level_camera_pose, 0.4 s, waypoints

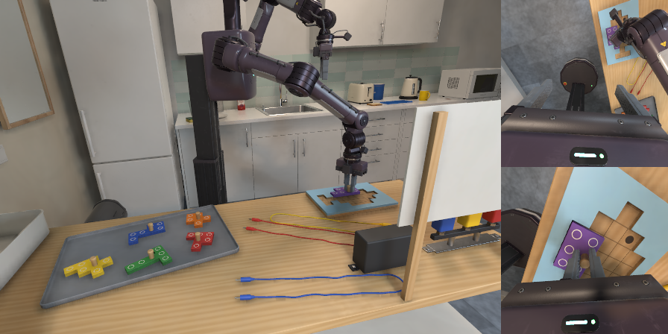R 383 496 1039, 0 100 0, 70 0 -71, 15. L 301 60 1212, 0 100 0, -16 0 -99, 110. Base. Camera 538, -2 35 94, 100 5 0
R596624510500600500570500429015 L575515553500600500484500401110 B500500500

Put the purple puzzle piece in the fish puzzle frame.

R595625510500600500570500429036
